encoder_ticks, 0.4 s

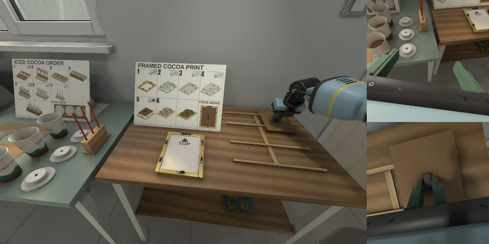R joints 130 64 -105 53 -91 59 20, 628 -670 32, 36 -21 -91, -48 -88 1, 17. L joints 42 65 23 133 -93 73 -9, 472 328 198, 67 -48 -56, -67 -72 -18, 110. Torso joints 273. Base. Camera 236 -30 430, 76 -28 -58, -35 -94 0
3525,2774,858,2654,1012,2724,2279,17,2523,2787,2312,3565,989,2875,1942,110,273,0,0,2048

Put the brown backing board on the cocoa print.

3537,2781,858,2673,1002,2736,2291,0,2522,2787,2314,3565,990,2876,1942,110,273,0,0,2048
